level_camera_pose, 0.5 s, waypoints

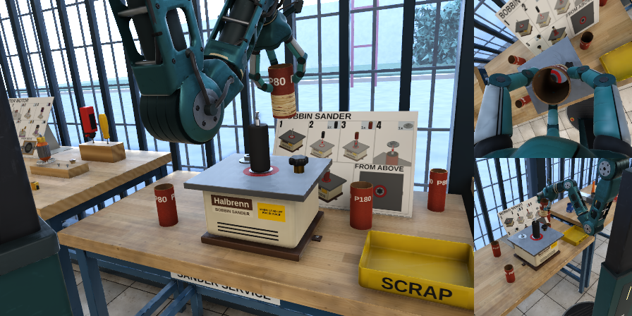R 92 47 801, 24 84 48, 10 47 -88, 52, tips 0 -34 152, 31 18 152, -29 17 152. Base. Camera 1168, -2 27 96, 100 8 0
R523512450524584548510547412052t500500500i500500500m500500500 B500500500

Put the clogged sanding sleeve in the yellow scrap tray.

R557532423547578541485553417037t500508498i489494497m510495497
